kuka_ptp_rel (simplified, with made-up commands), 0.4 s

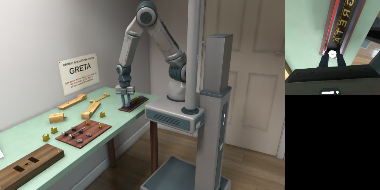R joints -74 31 -46 138 49 29 49, 335 187 37, 0 0 -100, -88 -47 0, 23. Torso joints 492. Base. Camera -496 1050 545, 59 -73 -35, -79 -62 -4

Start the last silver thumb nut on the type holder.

PTP_REL {A1 -7.82, A2 5.86, A3 -10.15, A4 -0.02, A5 9.46, A6 6.70, A7 39.70}
GRIP(13.2)
